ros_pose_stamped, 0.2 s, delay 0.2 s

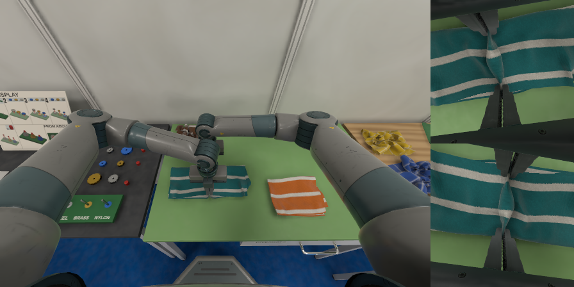R 556 32 829, 0 0 -100, -1 100 0, 4. L 432 25 830, 1 -1 -100, 0 -100 1, 4. Base. Head 0 48. Camera 135 1 1466, 67 0 -75, 0 -100 0
right_pose: {position: {x: 0.5556, y: 0.0319, z: 0.8293}, orientation: {x: -0.007, y: 1.000, z: 0.001, w: 0.001}}
right_gripper: {position: 0.0038}
left_pose: {position: {x: 0.4321, y: 0.0245, z: 0.8300}, orientation: {x: 1.000, y: 0.003, z: 0.003, w: 0.003}}
left_gripper: {position: 0.0038}
base: {forward: 0.0000, left: 0.0000, turn_left: 0.000}
head: {pan: 0.001, tilt: 0.838}

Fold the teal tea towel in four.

right_pose: {position: {x: 0.5552, y: 0.0308, z: 0.8710}, orientation: {x: -0.006, y: 1.000, z: 0.001, w: 0.000}}
right_gripper: {position: 0.0022}
left_pose: {position: {x: 0.4314, y: 0.0239, z: 0.8711}, orientation: {x: 1.000, y: 0.002, z: 0.002, w: 0.003}}
left_gripper: {position: 0.0009}
base: {forward: 0.0000, left: 0.0001, turn_left: 0.000}
